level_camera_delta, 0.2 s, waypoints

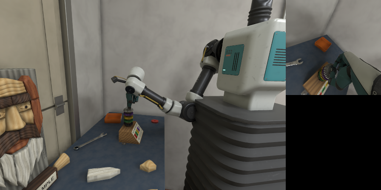R -73 257 763, -6 100 -2, -15 1 99, 7, tips 17 31 106, 18 62 108, 7 44 74, -10 41 66, -22 39 59. Base. Camera 1275, 1 23 97, 100 -4 0

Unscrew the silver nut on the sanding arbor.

R501501500501473498496t500501500i500495500m500500500l501500500 B500500500
